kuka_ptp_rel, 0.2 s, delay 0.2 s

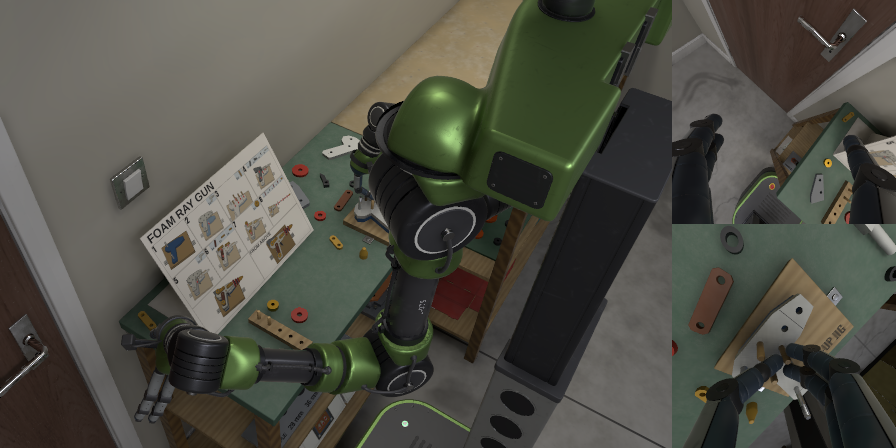R joints 22 1 91 27 -86 115, 435 -330 72, -24 -7 -97, -68 -70 22, 0, tips 0 -9 146, 12 11 147, -12 5 146. L joints 52 -6 126 53 -98 86, 421 459 287, 45 21 -87, 61 -78 13, 126, tips 0 75 145, 12 -74 147, -12 -74 147. Torso joints 816. Base. Camera -132 779 1281, 36 -58 -73, -83 -55 3

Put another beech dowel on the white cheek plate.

R: GRIP(15.0)
R: SET_thumb({thumb_x 0.0, thumb_y -1.9, thumb_z 0.0})
R: SET_index({index_x 0.0, index_y 0.0, index_z -0.1})
R: SET_middle({middle_x 0.0, middle_y 2.2, middle_z 0.5})
